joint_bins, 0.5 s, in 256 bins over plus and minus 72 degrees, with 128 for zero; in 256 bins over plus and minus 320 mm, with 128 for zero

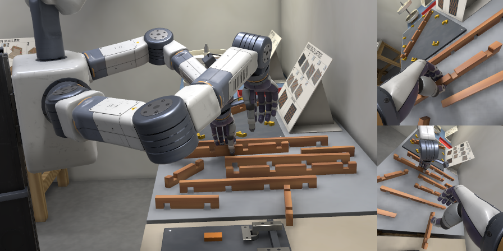R joints 100 69 -81 108 -71 70 164, 502 -261 224, 0 0 -100, 57 82 0, 50, tips 15 14 125, 21 79 126, 4 79 125, -12 80 122, -27 82 109. L joints 101 8 -114 89 78 -94 151, 561 45 42, 8 -8 -99, -37 -93 5, 10, tips 16 -36 125, 22 -62 125, 4 -61 124, -12 -68 121, -28 -71 109. Torso joints 651. Base. Camera -3 -1363 598, 28 91 -30, 95 -31 -6

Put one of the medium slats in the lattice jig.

128 128 128 128 128 128 128 134 128 128 128 128 128 128 128 128 128 128 128 128 128 128 128 135 144 131 122 135 121 120 0 128 128 128 128 128 128 128 128 128 128 128 128 128 128 128 128 128 128 128
